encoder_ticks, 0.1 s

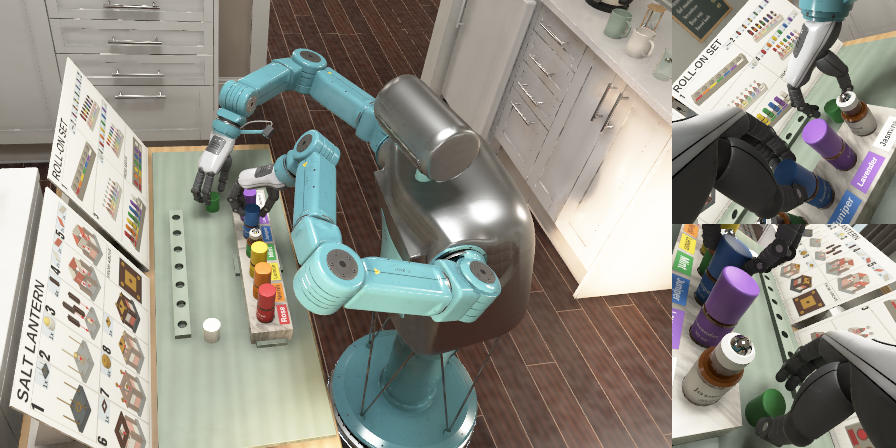R joints 117 60 -87 111 97 -58 2, 558 -191 60, 4 5 -100, 64 76 7, 45, tips 15 17 125, 21 76 125, 4 77 125. L joints 126 11 -80 110 71 -89 80, 487 -62 122, 7 -3 -100, -94 35 -7, 25, tips 15 -26 124, 22 -66 125, 4 -66 125. Torso joints 136. Base. Camera 642 880 996, -25 -69 -68, -97 22 13
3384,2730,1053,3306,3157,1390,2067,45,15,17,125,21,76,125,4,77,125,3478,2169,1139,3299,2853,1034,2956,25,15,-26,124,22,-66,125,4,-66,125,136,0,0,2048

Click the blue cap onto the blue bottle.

3364,2735,1047,3314,3139,1410,2068,36,15,22,125,21,71,125,4,72,125,3476,2169,1138,3301,2852,1034,2958,26,15,-26,124,21,-67,125,4,-67,125,136,0,0,2048
